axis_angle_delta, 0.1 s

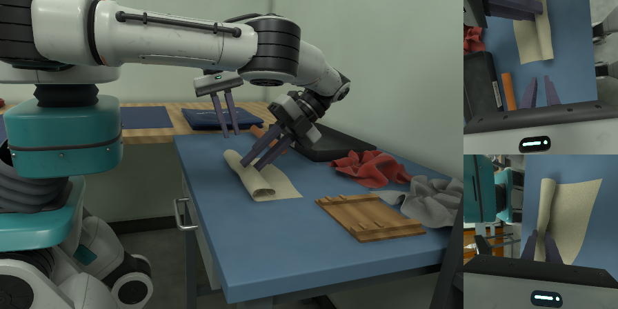R 411 -110 848, -71 5 -70, 70 -4 -71, 20. L 424 74 881, 22 -24 -94, -97 5 -24, 20. Base. Camera 163 -715 1087, 30 90 -31, 95 -31 3

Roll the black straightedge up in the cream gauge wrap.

right position: -0.2 0.0 0.0; rotation: 0.04 0.99 0.15 3.5; gripper: 0.0
left position: 0.0 0.0 0.0
base: 0.0 0.0 0.0
